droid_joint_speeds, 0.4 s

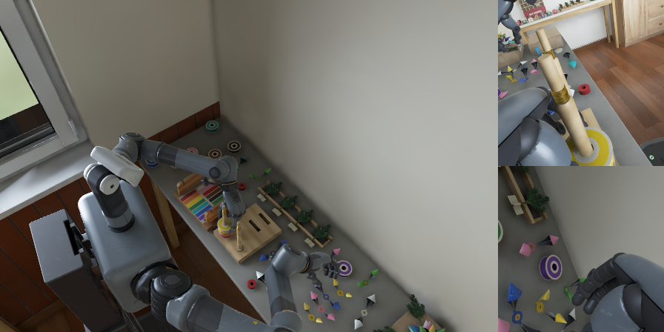R joints 74 78 -106 124 19 -60 67, 557 -262 148, 15 -48 -86, 95 32 -2, 31, tips 17 23 124, 26 70 125, 6 71 125, -15 70 121. L joints 20 57 -39 121 91 -69 -26, 385 106 96, -35 -6 -93, -18 98 1, 39, tips 16 -8 124, 27 -82 125, 6 -45 63, -14 -42 56. Torso joints 694. Camera 68 -662 1479, 30 55 -78, 88 -48 -1

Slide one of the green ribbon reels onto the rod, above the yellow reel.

[0.00, 0.00, 0.00, 0.00, 0.00, 0.00, 0.00, 0.67, 0.000, 0.000, 0.000, 0.000, 0.000, 0.000, 0.000, 0.000, 0.000, 0.000, 0.000, 0.000, 0.00, 0.00, 0.00, 0.00, 0.00, 0.00, 0.00, 0.49, 0.002, 0.014, 0.000, 0.003, -0.018, 0.000, 0.000, 0.001, 0.020, 0.000, 0.005, 0.020, 0.000]
